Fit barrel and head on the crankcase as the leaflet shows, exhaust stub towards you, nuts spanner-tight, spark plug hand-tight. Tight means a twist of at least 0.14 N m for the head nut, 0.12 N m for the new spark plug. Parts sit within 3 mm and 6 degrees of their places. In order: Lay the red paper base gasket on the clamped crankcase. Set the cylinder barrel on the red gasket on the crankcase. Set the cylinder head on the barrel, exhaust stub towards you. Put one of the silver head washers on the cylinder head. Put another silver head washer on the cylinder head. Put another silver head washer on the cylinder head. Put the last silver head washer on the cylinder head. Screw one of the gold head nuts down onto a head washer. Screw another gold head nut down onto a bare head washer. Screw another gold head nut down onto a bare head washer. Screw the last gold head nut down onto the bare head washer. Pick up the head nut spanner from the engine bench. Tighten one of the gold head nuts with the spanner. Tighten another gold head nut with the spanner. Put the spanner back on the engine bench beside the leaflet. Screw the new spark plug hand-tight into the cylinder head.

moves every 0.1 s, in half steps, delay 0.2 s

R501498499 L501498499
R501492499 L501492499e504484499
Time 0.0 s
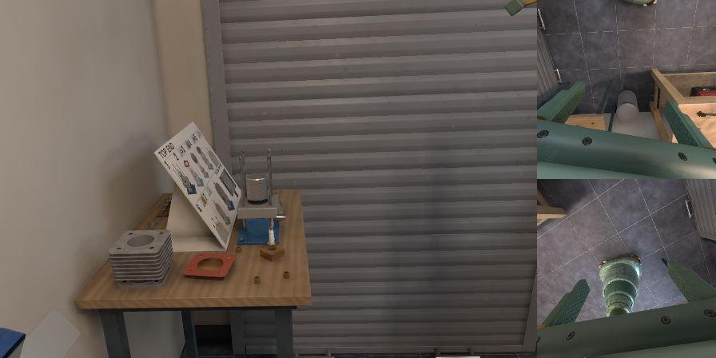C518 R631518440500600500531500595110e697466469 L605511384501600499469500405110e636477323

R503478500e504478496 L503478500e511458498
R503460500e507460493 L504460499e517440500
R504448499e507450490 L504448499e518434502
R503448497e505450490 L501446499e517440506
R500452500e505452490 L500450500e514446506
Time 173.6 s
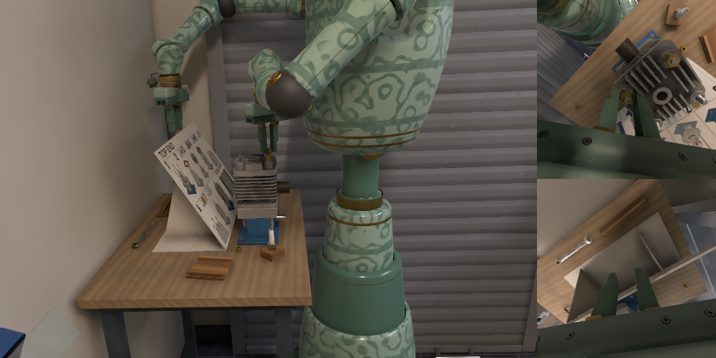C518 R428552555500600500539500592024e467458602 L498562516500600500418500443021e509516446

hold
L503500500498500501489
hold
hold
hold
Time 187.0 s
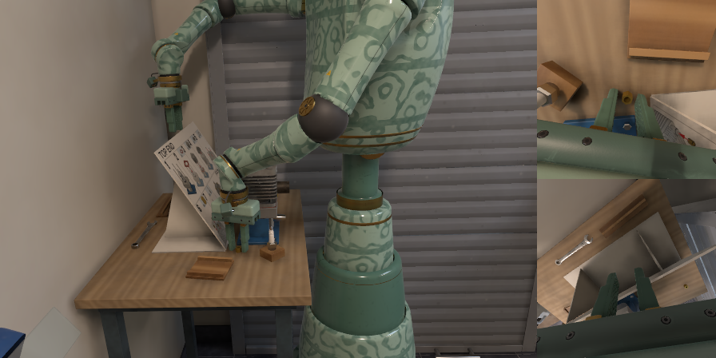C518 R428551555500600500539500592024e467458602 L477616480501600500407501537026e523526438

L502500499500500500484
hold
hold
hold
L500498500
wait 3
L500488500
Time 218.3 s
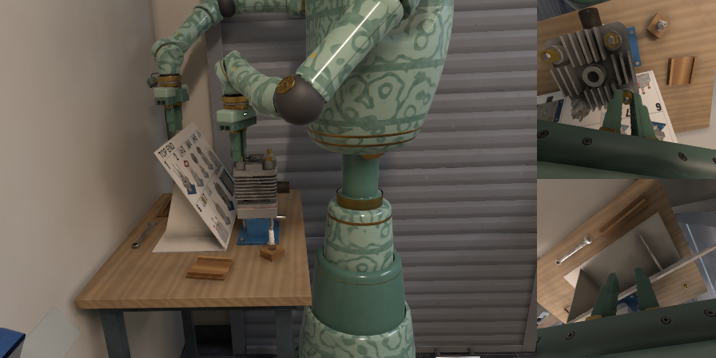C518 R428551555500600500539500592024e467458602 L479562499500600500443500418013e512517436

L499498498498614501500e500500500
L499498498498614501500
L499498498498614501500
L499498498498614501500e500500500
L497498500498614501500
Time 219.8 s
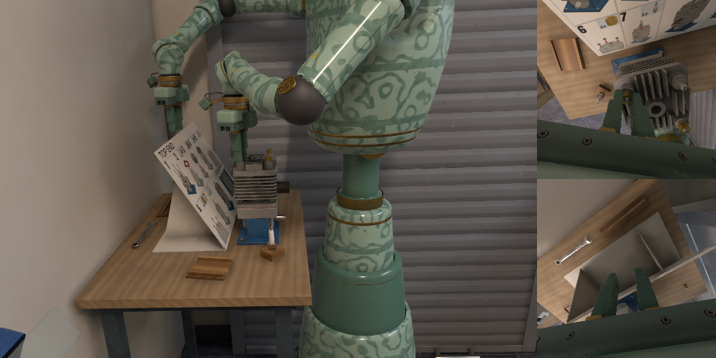C518 R428551555500600500539500592024e467458602 L480563499501600500557500582013e513518436

L495498504501544502500
L497498502501542502500
L497498502501542502500
L497498502501544502500
L500500500500494500500
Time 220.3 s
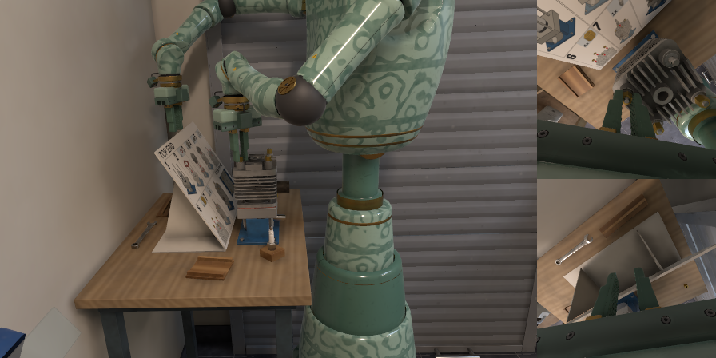C518 R428551555500600500538500592024e467458602 L480563499501600500587500550013e513518436

hold
hold
hold
hold
L500500500500500500510
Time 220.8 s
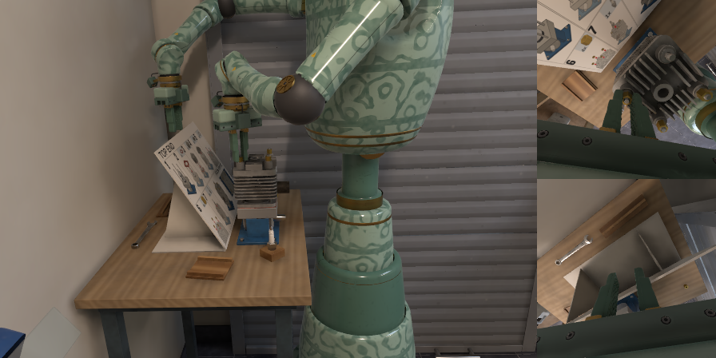C518 R428551555500600500539500592024e467458602 L480563499501600500590499544013e513517436

hold
hold
hold
L501498502
L501488502
L502476499
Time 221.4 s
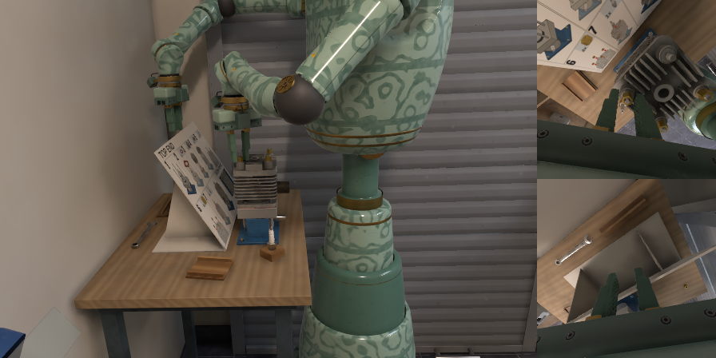C518 R428551555500600500539500592024e467458602 L480563499501600500590499544023e513517436

L502472499
L502474499
L500482500
Le500502503
hold
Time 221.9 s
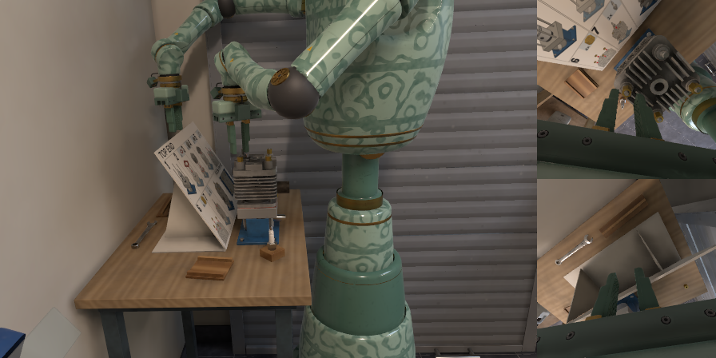C518 R428551555500600500539500592024e467458602 L480557499501600500590499544023e510514435

hold
hold
R500490500e502496503 L500490500e487470490
R500474500e504486505 L500476500e471432479
R501460502e505474506 L500460500e466410479
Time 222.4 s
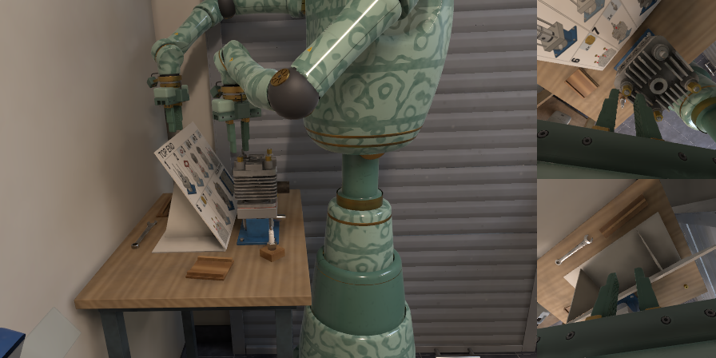C518 R428551555500600500538500592024e467458602 L480557499501600500590499544023e510515435

R503450500e506468508 L503448500e468404482
R503450500e505466506 L503448500e476412488
R502458499e502468503 L502456499e484426492
R500464500e502470503 L500462500e488434494
R500466500e502474503 L500466500e488434497
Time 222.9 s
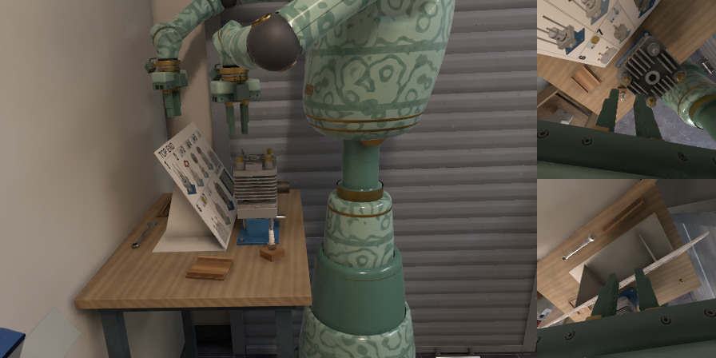C518 R428540555500600500539500592024e468451604 L480545499501600500590500544023e502493431

R500474500e503478500 L500474500e492438499
Re500492500 Le493460501
hold
R503500500
hold
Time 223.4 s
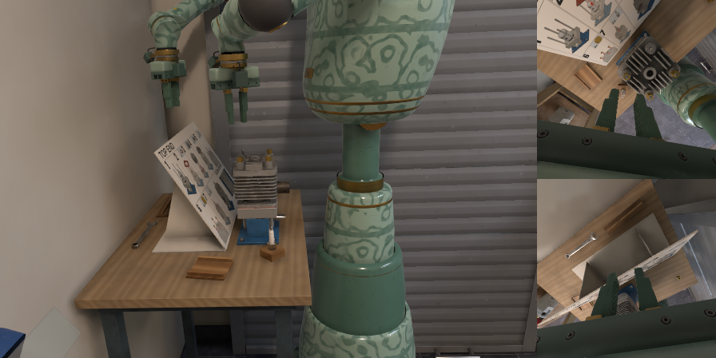C518 R428534555500600500538500592024e469445604 L480539499501600500590499545023e499477430

hold
B500500502
B500500513
B500500531
B500500547
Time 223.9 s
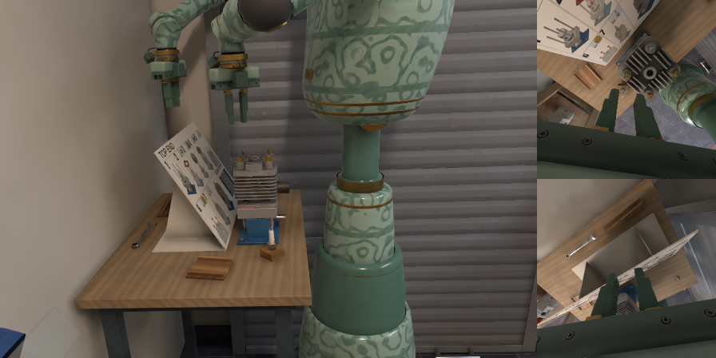C518 R428534554500600500538500593024e469446604 L480539498501600500589499545023e499477430

B500501557
B500501559
B500500554
B500500541
B500500523
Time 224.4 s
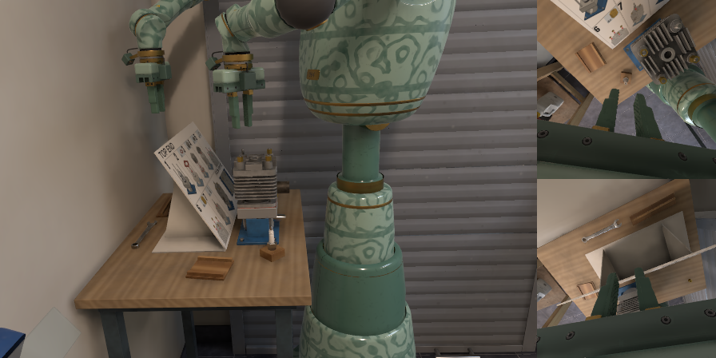C518 R423534528500600500520500598024e455446587 L484539483501600500579499561023e515477421

hold
hold
hold
hold
hold
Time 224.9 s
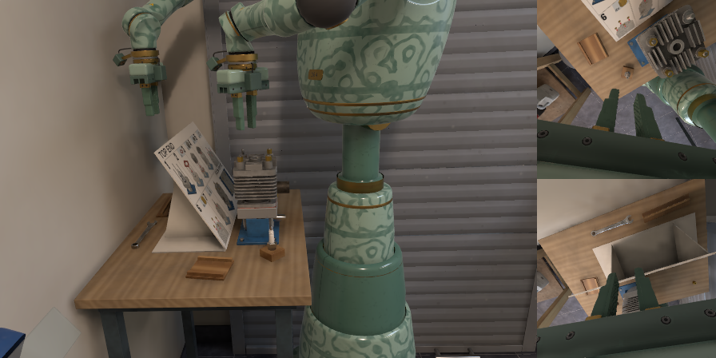C518 R422534521500600500514500599024e449446579 L486539479501600500575499566023e522477417

R521510504499496498500 L505506482
R545526509499494498500 L513514464
R568540512500490496500 L519522444
R586550513499486494500 L521526428
R601558517499484494500 L525532415
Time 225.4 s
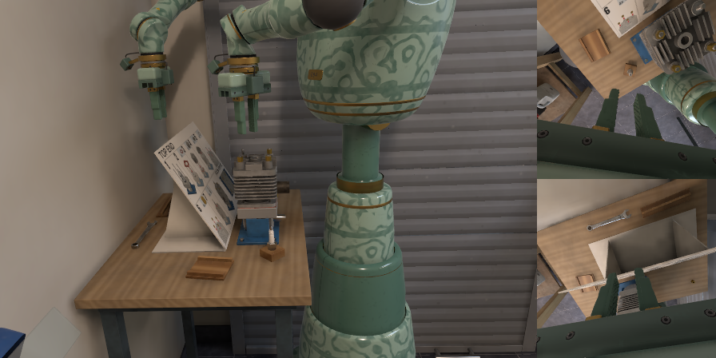C518 R428537522501600500511500599024e450447581 L487541474501600500576499566023e525477415

R606562520499484494500 L526534413
R608564519501482491500 L524532420
R606562520501482491500 L521526432
R606564524501482491500 L516520447
R604564529501482491500 L510514463
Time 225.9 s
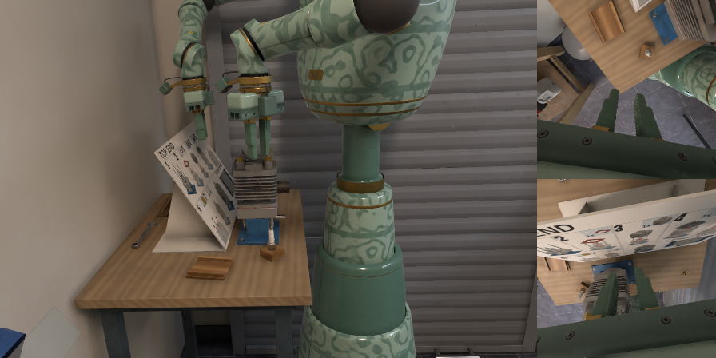C518 R456554526508600501495500600024e451455584 L494549452501600500576499566023e540480401

R597568543501482493500 L505506481
R588570558499482494500
R573570573501482491500e528550536
R561568585501482491503e532546545
R553568593501482493500e538544553 L501500502
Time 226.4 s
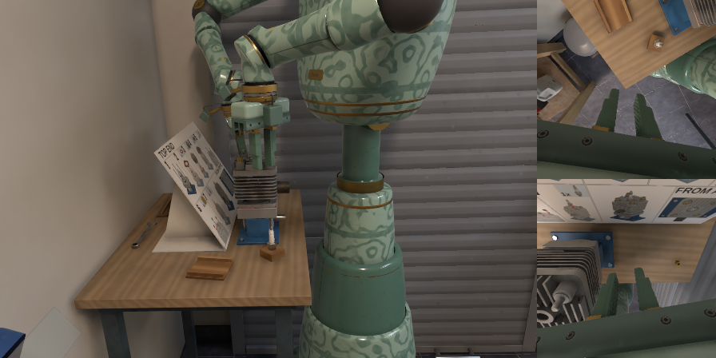C518 R482572538515599503479500598024e454467585 L496552445501600500576499566023e546480397

R549566594502484495500e540540548
R548568597503484492500e544538546
R547568595503482492500e542536536
R546566591502484495500e537536525
R539564581502486495500e537536521
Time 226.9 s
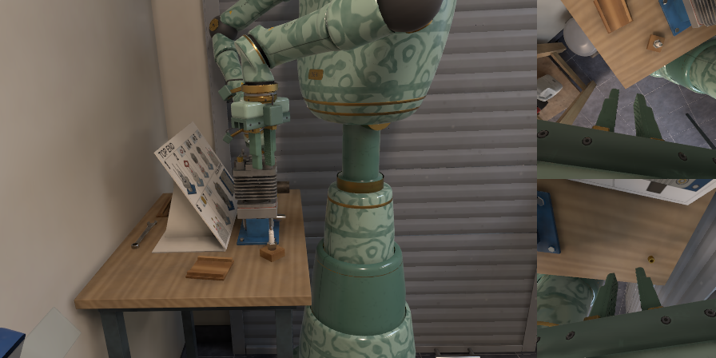C518 R496591563522597508463501593027e465479598 L496552446501600500576499566023e546480397

R528560555503490497500e532538508
R514550529502494499500
R504528509500498500500
R501510502
hold
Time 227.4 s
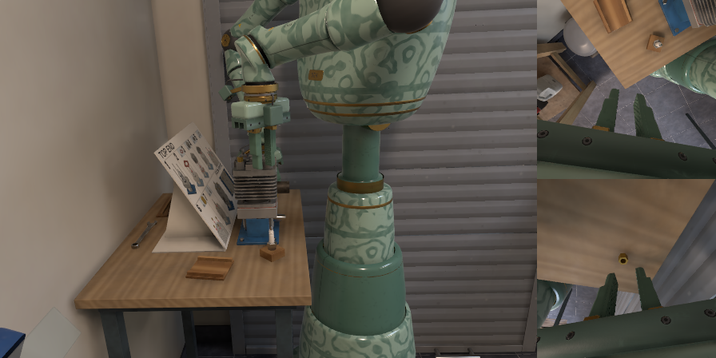C518 R503607578524596512454500589027e473489601 L496552446501600500576499566023e546480397

hold
R500504500500484500500
R497510499500468500500
R497514497500460500500
R497516499500458500500e504518479
